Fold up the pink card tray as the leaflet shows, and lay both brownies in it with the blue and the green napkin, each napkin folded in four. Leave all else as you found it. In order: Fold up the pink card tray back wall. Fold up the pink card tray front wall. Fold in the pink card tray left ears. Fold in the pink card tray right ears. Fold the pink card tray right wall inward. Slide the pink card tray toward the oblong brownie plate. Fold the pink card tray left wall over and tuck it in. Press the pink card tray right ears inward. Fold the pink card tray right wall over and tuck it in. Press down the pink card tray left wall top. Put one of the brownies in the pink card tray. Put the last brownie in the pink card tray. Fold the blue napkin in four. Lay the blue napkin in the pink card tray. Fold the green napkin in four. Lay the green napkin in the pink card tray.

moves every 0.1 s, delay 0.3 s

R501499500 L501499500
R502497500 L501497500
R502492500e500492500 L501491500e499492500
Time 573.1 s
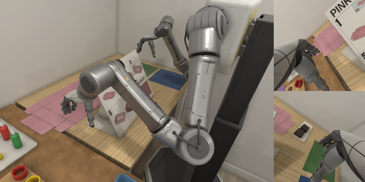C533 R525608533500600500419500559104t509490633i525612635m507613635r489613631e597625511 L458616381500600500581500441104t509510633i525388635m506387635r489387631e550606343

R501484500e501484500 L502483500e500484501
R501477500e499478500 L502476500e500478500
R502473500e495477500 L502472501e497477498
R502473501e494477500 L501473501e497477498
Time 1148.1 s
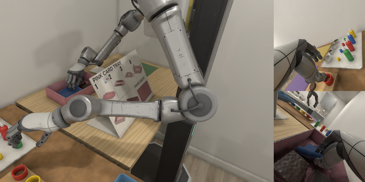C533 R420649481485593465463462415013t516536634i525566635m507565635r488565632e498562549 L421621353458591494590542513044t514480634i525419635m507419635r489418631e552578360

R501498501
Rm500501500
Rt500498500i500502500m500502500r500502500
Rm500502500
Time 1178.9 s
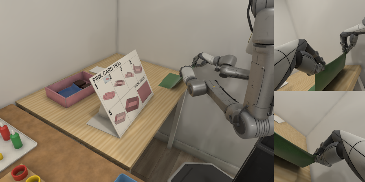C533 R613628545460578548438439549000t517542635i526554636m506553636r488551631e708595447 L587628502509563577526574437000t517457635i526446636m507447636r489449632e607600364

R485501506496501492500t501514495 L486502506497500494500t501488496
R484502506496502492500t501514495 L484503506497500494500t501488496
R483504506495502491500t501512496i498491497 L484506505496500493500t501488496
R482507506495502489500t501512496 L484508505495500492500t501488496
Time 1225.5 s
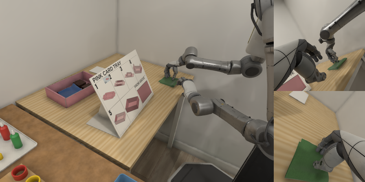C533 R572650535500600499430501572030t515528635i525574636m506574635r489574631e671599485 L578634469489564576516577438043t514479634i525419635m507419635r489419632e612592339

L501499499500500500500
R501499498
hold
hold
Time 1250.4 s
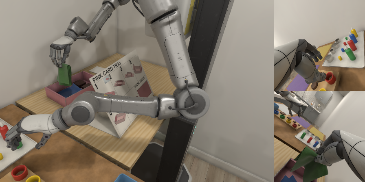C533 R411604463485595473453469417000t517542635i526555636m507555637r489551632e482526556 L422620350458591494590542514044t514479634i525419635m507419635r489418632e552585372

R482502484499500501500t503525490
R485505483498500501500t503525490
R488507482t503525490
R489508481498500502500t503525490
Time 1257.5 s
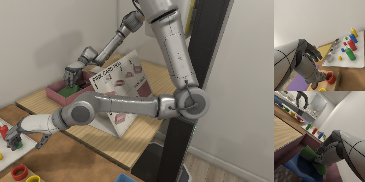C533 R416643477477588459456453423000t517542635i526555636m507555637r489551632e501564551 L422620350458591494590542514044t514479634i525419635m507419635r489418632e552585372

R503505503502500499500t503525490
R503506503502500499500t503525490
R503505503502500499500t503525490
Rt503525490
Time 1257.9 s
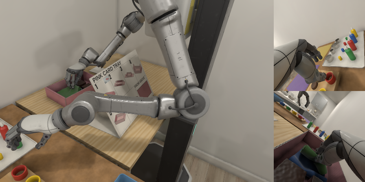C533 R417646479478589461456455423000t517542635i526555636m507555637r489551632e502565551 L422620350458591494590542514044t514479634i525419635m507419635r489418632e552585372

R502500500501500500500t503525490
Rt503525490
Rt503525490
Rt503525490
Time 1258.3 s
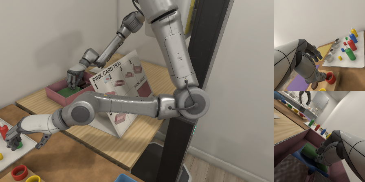C533 R418648480479591463455458421000t517542635i526555636m507555637r489551632e502565551 L422620350458591494590542514044t514479634i525419635m507419635r489418632e552585372

R501499501t502520492i496490496m499493495r500502500
R501498501t501512496i498495498m499496497r500503500
R502498501t500501499i499503499m499503498r500508500
R502498501t501503499i499500499m500500498r500504500
R502498501t500499499i499503499m500503499r500505500
R502498502t500500499r500502500
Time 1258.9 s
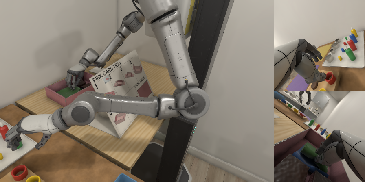C533 R418648480479591464455458421000t517542635i526556636m507556637r489554632e502565551 L422620350458591494590542514044t514479634i525419635m507419635r489418632e552585372

R502498502t499496500i499505499m500506500r500505500
Rt500498500i500502500m500502500r500502500
R502498501t499495500i500504500m500504500r500505500
R502498501t500498500i500502501m500501500r500502500
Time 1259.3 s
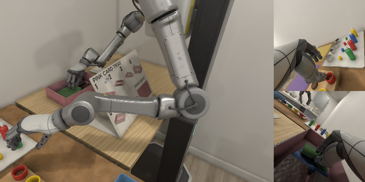C533 R419648480479591464455458421001t517542634i525559635m507559635r489559632e502565551 L422620350458591494590542514044t514479634i525419635m507419635r489418632e552585372

R502498501t499495500i500505500m500505500r500505500
R502498501t500498500i500502500m500502500r500502500
R502496502t499496500i500504500m500504500r500504500
R503494503t500498500i500501500m500501500r500502500
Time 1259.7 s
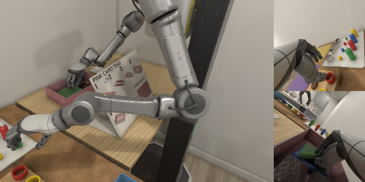C533 R419648481479591464455458421010t516538634i525564635m507563635r489564632e502564552 L422620350458591494590542514044t514479634i525419635m507419635r489418632e552585372

R503493504t499496500i500504500m500504500r500504500
R503493504t500499500i500501500m500501500r500501500
R503493504t499496500i500504500m500504500r500504500
R504492504t500499500i500501500m500502500r500501500
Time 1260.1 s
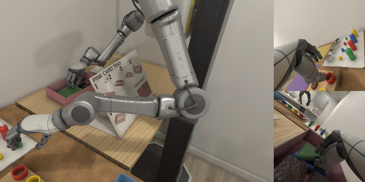C533 R419646482479591464455458421017t516534634i525567635m507567635r489568632e502564554 L422620350458591494590542514044t514479634i525419635m507419635r489418632e552585372

R504488504t499496500i500504500m500505500r500504500
R504484505499500500500t500499500i500501500m500501500r500501500
R504482505t499496500i500504500m500504500r500504500
R505482505499500501500t500499500i500501500m500501500r500501500
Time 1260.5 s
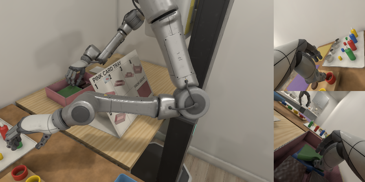C533 R420643483479591464455458421024t515531634i525570635m507571635r489571632e503562557 L422620350458591494590542514044t514479634i525419635m507419635r489418632e552585372

R505482505t499496500i500504500m500504500r500504500
R505483505t499495500i500505500m500504500r500505500
R503488503499499500500
hold
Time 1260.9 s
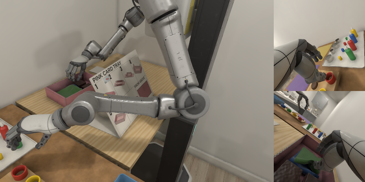C533 R422636485478590463455457422030t515528634i525574635m507574635r489574632e504558563 L422620350458591494590542514044t514479634i525419635m507419635r489418632e552585372

hold
hold
R501501498502501500500t500502500i500499500m500499500r500498500
R500502497504501500500t501504500i500496500m500496500r500495500
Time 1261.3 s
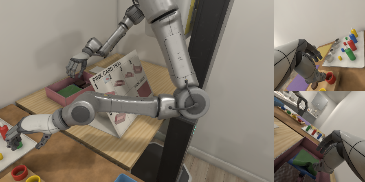C533 R422632486478590462456456422039t514523634i525579635m507578635r489579632e505555566 L422620350458591494590542514044t514479634i525419635m507419635r489418632e552585371

R499503496505501500500t501505500i500496500m500495500r500495500
R499503495505500499500t501505500i500496500m500495500r500495500
R499503495505500499500t501504500i500496500m500495500r500496500
R499503496505501500500t501504500i500496500m500495500r500495500
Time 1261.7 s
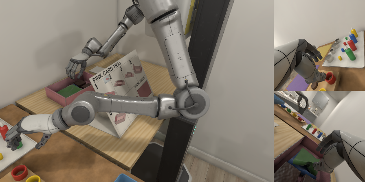C533 R422633485478591466455459421034t514526634i525576635m507576635r489576632e504555566 L422620350458591494590542514044t514479634i525419635m507419635r489418632e552585371

R499503495505501500500t501504500i500496500m500496500r500496500
R499502495505501500500t501504500i500495500m500496500r500495500
R499502495505501499500t501504500i500495500m500496500r500496500
R499503496505501499500t501504500i500495500m500495500r500495500
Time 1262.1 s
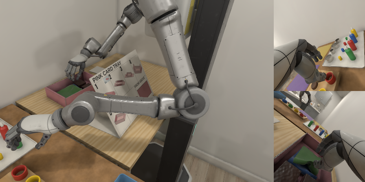C533 R421636484479594473454466418023t515531634i525571635m507569635r489570632e501553564 L422620350458591494590542514044t514479634i525419635m507419635r489418632e552585372

R499503496506500500500t501504500i500495500m500495500r500496500
R499503495506500500500t501504500i500495500m500495500r500495500
R500503495505501499500t501504500i500495500m500495500r500494500
R499504496504501499500t501504500i500495500m500495500r500494500
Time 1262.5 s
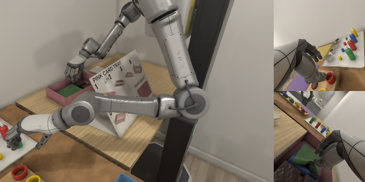C533 R420637482480596480452472417012t516536634i525565635m507564635r489564632e498551562 L422620350458591494590542514044t514479634i525419635m507419635r489418632e552585372

R500507498503500500500t501504500i500495500m500495500r500495499
R501511499t501504500i500495500
R501513500t501504500
R501513500t500502499i500497499m500498499
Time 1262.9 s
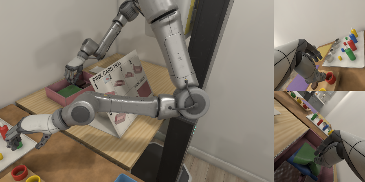C533 R419639480481597487452479415001t517541634i525559636m507557635r489557632e494549558 L422620350458591494590542514044t514479634i525419635m507419635r489418632e552585372

R500510501t501513496i498492497m499495498r500496500
R501507501t503523490i497486494m499492496
R501505501t504531485i496482491m499490495
R501506500t503529485
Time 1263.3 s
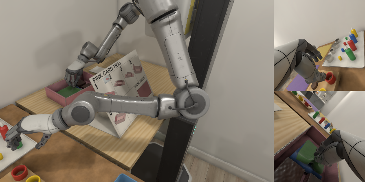C533 R419645480481597487452479415000t517544634i525555636m507554635r489555631e495553555 L422620350458591494590542514044t514479634i525419635m507419635r489418632e552585372

R500506501t503527486
R501506501t503526486m500495497
R501506501t503526486
R501505501t503526487
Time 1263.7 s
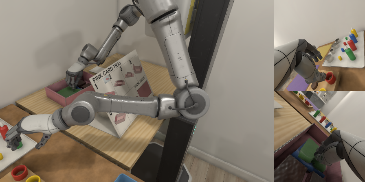C533 R419648480481597487452479415000t518549633i524557636m506549633r489551631e495555554 L422620350458591494590542514044t514479634i525419635m507419635r489418632e552585372

R501503500t503525487
Rt503526487i497479491
Rt503526487
Rt503525487
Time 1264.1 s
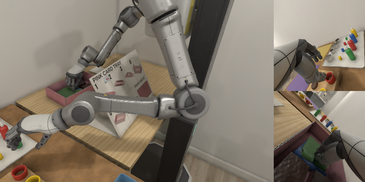C533 R418650481481597487452479415000t518549633i523557636m506549633r489551631e496557552 L422620350458591494590542514044t514479634i525419635m507419635r489418632e552585372

Rt503525487m499495498
Rt503526487
Rt503525487
Rt503525487i494479491
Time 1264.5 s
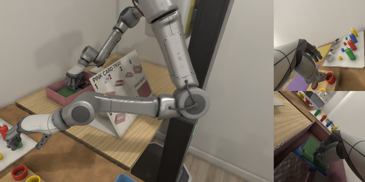C533 R418651480481597487452479415000t519550632i526556636m506549633r489551631e496558552 L422620350458591494590542514044t514479634i525419635m507419635r489418632e552585372

Rt503525486
Rt503525486
R501494501t503525486i494478490
R501489501t503525486
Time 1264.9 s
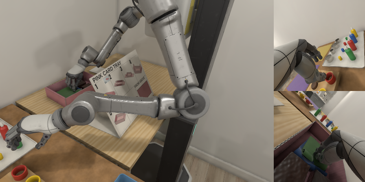C533 R418651480481597487452479415000t519551632i526557637m505546632r489551631e496558552 L422620350458591494590542514044t514479634i525419635m507419635r489418632e552585372

R501486500t503525486
R502486500t503525486i494479490
R502486500t503525486
R501486501t503525487
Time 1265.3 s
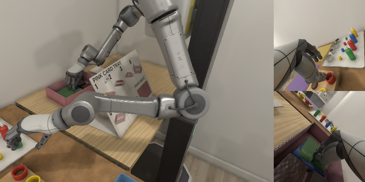C533 R418648480480597487452479415000t519551632i526556636m505546632r489551631e495556553 L422620350458591494590542514044t514479634i525419635m507419635r489418632e552585372

R502485503498500500500t502519491i494484493m501500500r500502501
R504484507495500501500t500507497i496491496m501505501r500503500
R505483508494500501500t499493502i500503500m500513503r500508500
R506484509493500501500t499495502i502498499m501509503r500504500
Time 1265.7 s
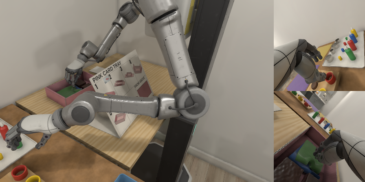C533 R418643481480597487452479415000t519551632i527556636m505546632r489551631e494552556 L422620350458591494590542514044t514479634i525419635m507419635r489418632e552585372

R505483508493500501500t498491502i500500499m501510503r500505500
R505484509493500501500t499495501i499498499m501504502r500501500
R504483509494500501500t499494500i500503499m500505500r500504500
R505484508494500501500t499493500i500507500m500507500r500507500
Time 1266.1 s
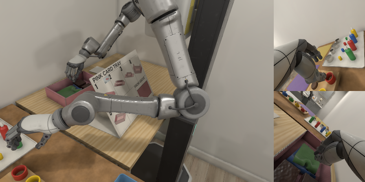C533 R420636483479596480452472417000t518548633i525560637m506554634r489558631e498551562 L422620350458591494590542514044t514479634i525419635m507419635r489418632e552585372

R504489506t498491500i500510500m500510500r500509500
R503496503498500500500t498490500i500511500m500511500r500510500
R501498500t499491500i500509500m500509500r500509500
hold
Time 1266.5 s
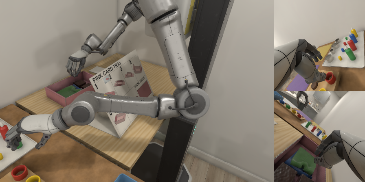C533 R421629486478593471452464420009t516538634i525563635m507563635r489564631e503550568 L422620350458591494590542514044t514479634i525419635m507419635r489418632e552585371

hold
hold
R503503497502500501500t500502500i500498500m500498500r500497500
R505506494505500501500t501506499m500499500r500495500
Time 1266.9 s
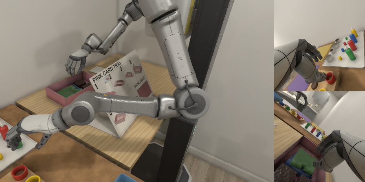C533 R421629487478593470452463420029t515528634i525573635m507574635r489574631e503550569 L422620350458591494590542514044t514479634i525419635m507419635r489418632e552585371

R506508493506500501500t501516496i499492498m500497499
R505507493506501501500t500502500i500498500m500498500r500499500
R505508493506501501500t500499501i500497500m500496500r500497500
R505508493506501501500t499497502i501498501r500495500
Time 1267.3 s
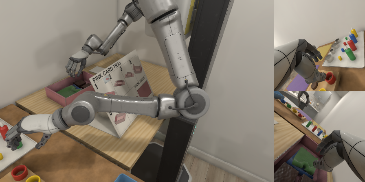C533 R422631485477594474453466419024t516532634i525572635m507573635r489571631e503551568 L422620350458591494590542514044t514479634i525419635m507419635r489418632e552585372

R506508493506500501500t500501501i500496500m500496500
R506507493506500501500t500503500i500496500m500496500r500495500
R505507493506501501500t501504500i500495500m500496500r500496500
R505508492506501501500t501504500i500496500m500496500r500496500
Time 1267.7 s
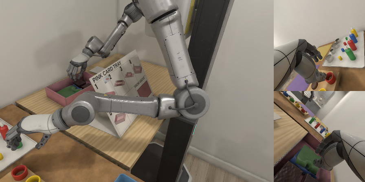C533 R424635483476595483452473417017t516535634i525567635m507569635r489566631e502552566 L422620350458591494590542514044t514479634i525419635m507419635r489418632e552585372

R506508492506501501500t501504500i500495500m500496500r500495500
R505508494506501502500t501504500i500495500m500496500r500495500
R504510496t501504500i500495500m500496500r500495500
R503512498t501504500i500496500m500496500
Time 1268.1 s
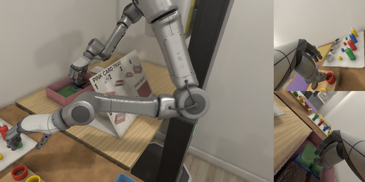C533 R425638480475596491451479415007t517539634i525561635m507563635r489561631e500553563 L422620350458591494590542514044t514479634i525419635m507419635r489418632e552585372

R502512500t501504500i500497500m500496500
R502512500t500502499m499500500
R501509500t501510496i498493497m500498499
R501507500t502521491i497487494m500494497
